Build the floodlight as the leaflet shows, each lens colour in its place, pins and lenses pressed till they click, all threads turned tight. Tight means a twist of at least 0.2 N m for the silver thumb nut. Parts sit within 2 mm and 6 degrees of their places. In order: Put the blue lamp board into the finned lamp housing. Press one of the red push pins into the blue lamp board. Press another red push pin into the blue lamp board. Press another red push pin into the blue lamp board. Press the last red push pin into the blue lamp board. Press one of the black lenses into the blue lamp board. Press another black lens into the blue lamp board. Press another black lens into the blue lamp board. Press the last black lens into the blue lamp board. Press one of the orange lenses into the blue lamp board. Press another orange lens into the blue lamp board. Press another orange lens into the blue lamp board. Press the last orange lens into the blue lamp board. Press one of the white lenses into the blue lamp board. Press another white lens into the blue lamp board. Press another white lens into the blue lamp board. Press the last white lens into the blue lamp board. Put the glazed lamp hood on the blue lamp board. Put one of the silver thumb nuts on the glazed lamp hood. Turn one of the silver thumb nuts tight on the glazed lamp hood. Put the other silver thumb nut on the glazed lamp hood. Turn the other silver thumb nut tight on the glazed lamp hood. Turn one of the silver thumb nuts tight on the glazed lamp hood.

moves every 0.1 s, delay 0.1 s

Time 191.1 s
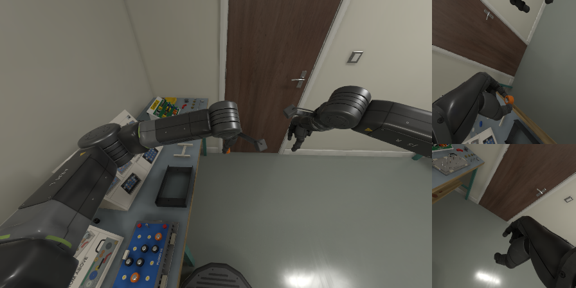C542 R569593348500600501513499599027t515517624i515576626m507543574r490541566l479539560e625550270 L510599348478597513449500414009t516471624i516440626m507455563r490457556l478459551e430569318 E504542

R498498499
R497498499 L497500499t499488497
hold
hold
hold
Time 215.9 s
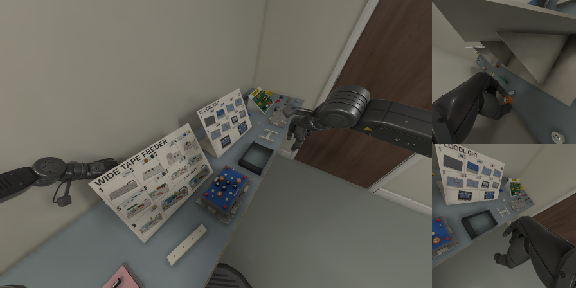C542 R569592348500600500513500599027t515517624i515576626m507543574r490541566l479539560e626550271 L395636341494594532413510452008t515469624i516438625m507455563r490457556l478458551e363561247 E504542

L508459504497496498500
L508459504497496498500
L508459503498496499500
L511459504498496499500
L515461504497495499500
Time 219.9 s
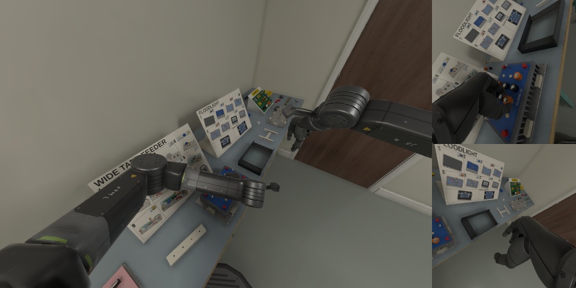C542 R568593348500600500513500599027t515517624i515576626m507543574r490541566l479539560e624550270 L516648332483598505521509403008t516469624i516438625m507455563r490457556l478458551e451591313 E504542

hold
hold
L498498499
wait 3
L499503500
L499506501
L499506500
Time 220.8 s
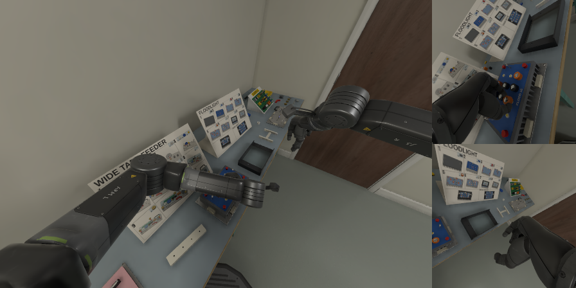C542 R568593348500600500513500599027t515517624i515576626m507543574r490541566l479539560e624550270 L515649332483598505521509403008t516469624i516438625m507455563r490457556l478458551e450591313 E504542

L499504499
L499502499
L499501499
hold
hold
L499503499t501481494i503518494m500500501r500500501
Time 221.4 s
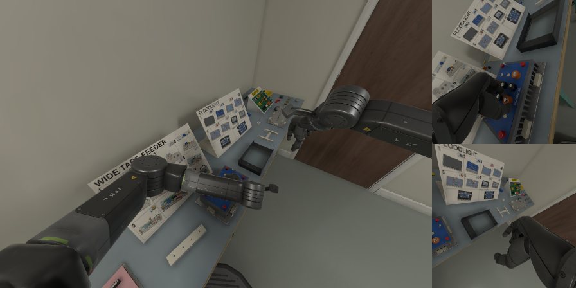C542 R568593348500600500513500599027t515517624i515576626m507543574r490541566l479539560e624550271 L515650332483598505521509403008t516469624i516438625m507455563r490457556l478458551e451593312 E504542

L499506499t502470487i505528487
L498508499t504468486i506530486
L498510499i506531485
R499499500 L497510499500500500500m500500499r500500499
Lt505469486
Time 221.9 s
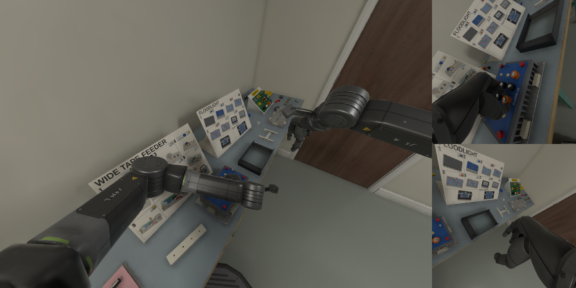C542 R568592348500600500513500599027t515517624i515576626m507543574r490541566l479539560e624550271 L516651333483598506521509403006t513467623i515438625m507455564r490457557l478458551e451593313 E504542

L497507500
L497503500
L497499500
L497496499e500495502
L497496499
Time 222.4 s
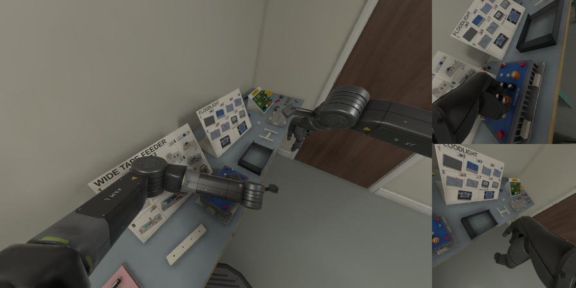C542 R568593348500600500513500599027t515517624i515576626m507543574r490541566l479539560e624550271 L516651332483598506520509403006t513468624i515438625m507455563r490457556l478458551e450593312 E504542

hold
hold
L498496500t504471488i505528487
L498495500t503476491i504523491
L499495499t503480493i503520493
